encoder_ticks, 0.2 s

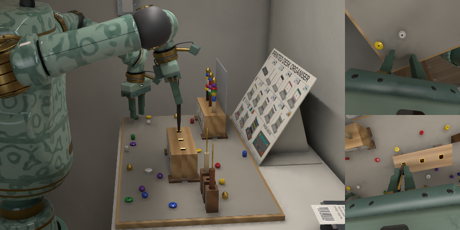R joints 113 -3 -102 89 118 -93 120, 460 89 998, 25 1 -97, 1 -100 0, 10. L joints 54 86 -69 127 98 -87 29, 338 387 854, 1 0 -100, -64 -77 -1, 36. Torso joints 302. Camera 348 -1192 1412, 7 94 -34, 100 -8 -1
3332,2011,891,3061,3388,987,3411,10,2664,3026,1261,3491,3160,1063,2374,36,302

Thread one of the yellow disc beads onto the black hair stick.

3330,2009,890,3059,3385,988,3410,0,2673,3022,1272,3454,3185,1055,2338,36,302
